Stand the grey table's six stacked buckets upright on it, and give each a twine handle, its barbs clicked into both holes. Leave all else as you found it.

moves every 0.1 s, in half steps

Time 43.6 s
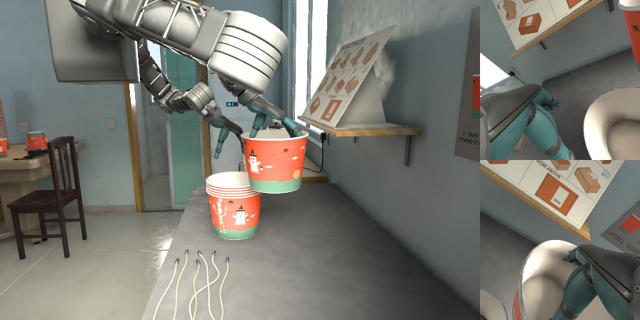C512 R519539469500600500599500487096t510479619i523617619m504628620r484626612e500485383 L489554524499600499413499451096t515512623i521396625m504394625r487393622e422507597

R544550398500550500500e466500443 L513528390502478499500
R540554398500550500500e467498448 L513514387
R540552395500550500500e467496455 L511504388500498500500
R540552395500550500500e468496459 L511500413
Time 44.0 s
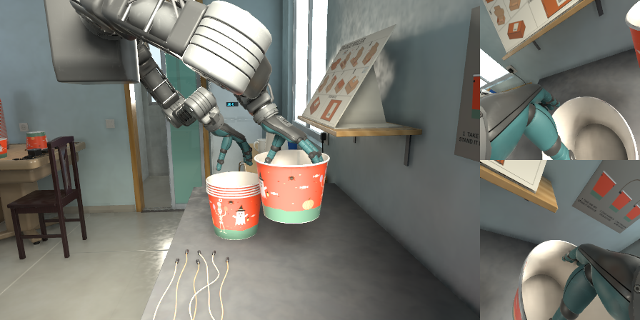C512 R528550446500600500587500451096t510479619i523617619m504628620r484626612e492485372 L491556501500600500416500446096t515512623i521396625m504394625r487393622e435519574

R540552395500550500500e472498466 L507500442
R540552398500550500500e477498472 L504500473
R540552398500550500500e480498477 L502500492
R541552397499550498500e483498482
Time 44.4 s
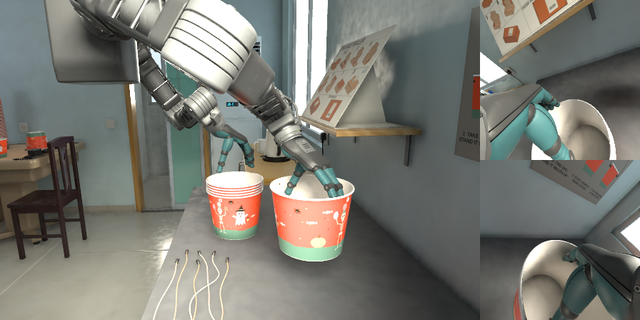C512 R536562424500600500562500422096t510479619i523617619m504628620r484626612e487484365 L492556495500600500416500446096t515512623i521396625m504394625r487393622e439521566

R541554397499548498500e487500487
R539554397500548500500
R540552398500550500500
R538552402500548500500
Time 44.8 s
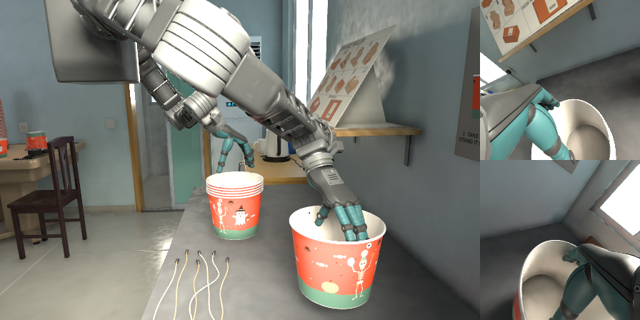C512 R545574401500600500529500404096t510479619i523617619m504628620r484626612e484485364 L492556495500600500416500446096t515512623i521396625m504394625r487393622e439520567

R533550413500544500500
R523548438499532498500
R514540467499518498500
R504528488500508500500
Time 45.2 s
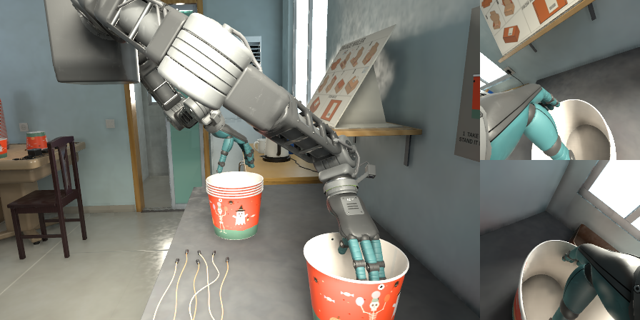C512 R549583389500600500509500400096t510479619i523617619m504628620r484626612e485489367 L492556495500600500416500446096t515512623i521396625m504394625r487393622e439520567

R502516496
hold
R501502502
R498502501
hold
Rt501493497r500504497 L498502501
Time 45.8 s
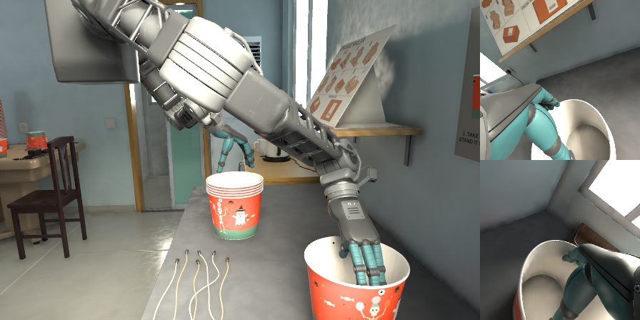C512 R550584389500600500508500400096t510479619i523617619m504628620r484626612e485490368 L492556495500600500416500446096t515512623i521396625m504394625r487393622e439520567

Rt500498499i500501500m500502499r500501499 L498510501
Rt500499500m499500500r500500501 L498522501
Rm499500500r500500501 L497540499
L496554501
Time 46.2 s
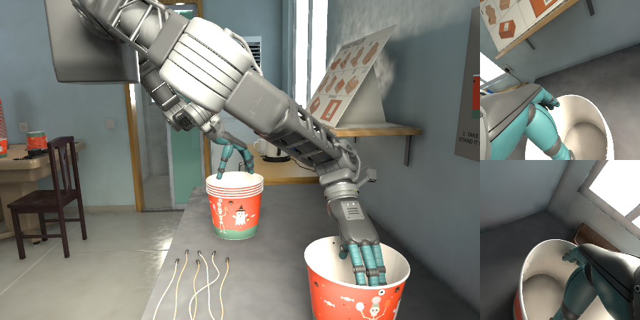C512 R549585389500600500508500400096t510480620i523618619m503628619r485627613e485491368 L492563495500600500416500446096t515512623i521396625m504394625r487393622e437521567

Rt501500500i499497502m501495502r501495502 L497562502
Rt501502501m501494502 L497560502
Rt501502501r500496502 L497546499
Rt502504502i499495503m500491503r501493504 L497528499
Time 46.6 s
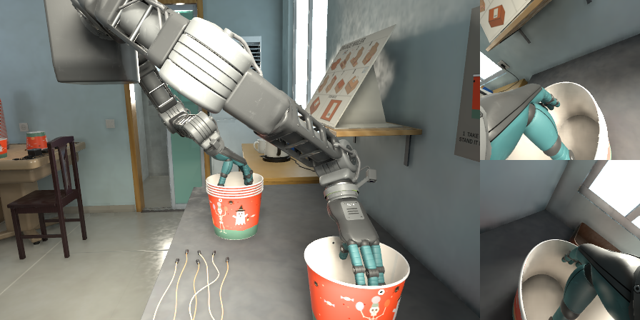C512 R549585389500600500508500400096t511481620i522615620m504622621r485622615e485491368 L491574495500600500416500446096t515512623i521396625m504394625r487393622e433523566

Rt503505502i499493503m500489503r502490505 L500514500
Rt503505502i499493503m500488503r502489505
Rm500492501r501492503
Rt501502501i500499500m500495501r500495502
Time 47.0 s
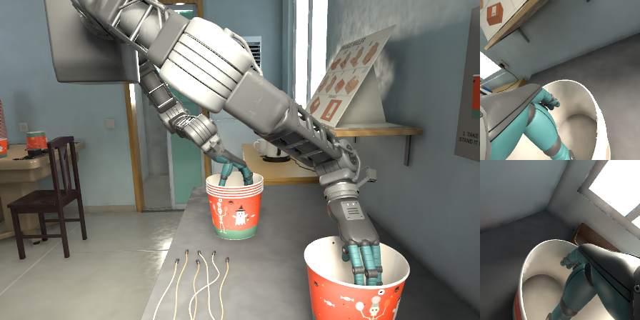C512 R549585389500600500508500400096t514487622i521606624m504609625r487609621e485491368 L491575496500600500416500446096t515512623i521396625m504394625r487393622e433524566

Rr500497501 Lt499506498i501497499m500494499r499493498
Lt499513494m501493498
Ri500503499m500499500 Lt499513494i502497499m501493498r498494498
Lt499511495i501497499m501493498r499494497
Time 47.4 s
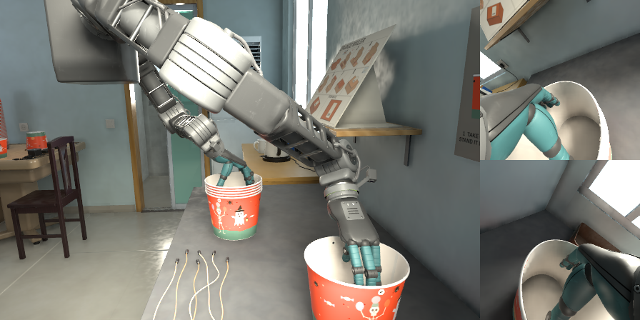C512 R549585389500600500508500400096t515488623i521603625m504607625r487607621e485491368 L491575496500600500416500446096t514524618i522394624m504386623r486386620e433524566

Lt499509495m500493498r499494497
Li500497499m500493498r499494497
Lt500504497i500497499m500493497r499494497
Lt500503498m500493498r499494497
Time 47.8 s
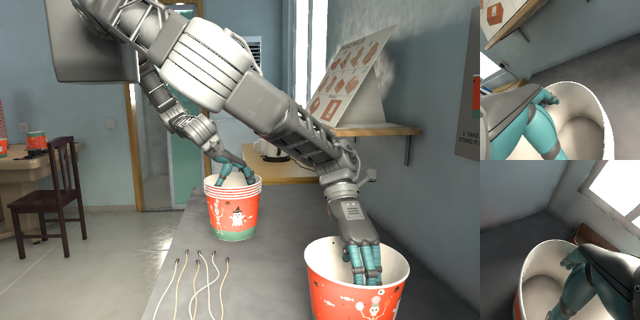C512 R549585389500600500508500400096t515488623i521605625m504607625r487607621e485491368 L491575496500600500416500446096t513527616i523390623m504379621r485380617e433524566

Lt500504497i500497499m500493497r500494497
Lm499493497r500494497
Lt499506497i501497499
Lt502507496i501497499r499494496
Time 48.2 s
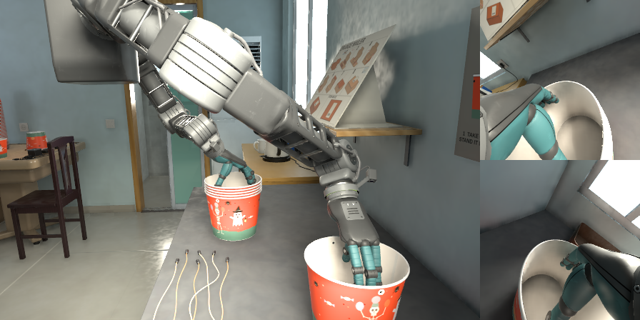C512 R549585389500600500508500400096t515488623i521605625m504607625r487607621e485491368 L491575495500600500416500446096t511526617i523387621m504376620r485378616e433524566

Lt502507496i500497499m499494497
Lt499506496i500497499m499494497r499494496
hold
L500500500e521488505
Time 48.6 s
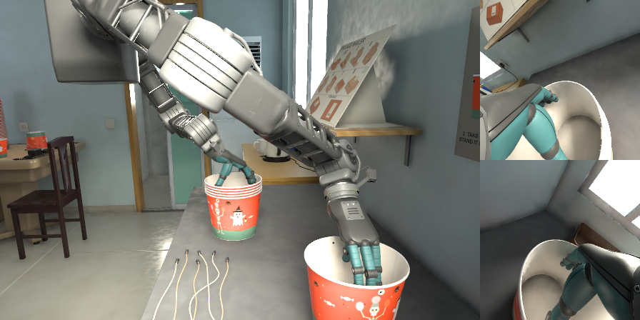C512 R549585389500600500508500400096t515488623i521605625m504607625r487607621e485491368 L491575495500600500416500446096t510525617i523384620m504375620r485377615e433524566

Le546470515
Le559458516
Le561454512
L502498499e562452509
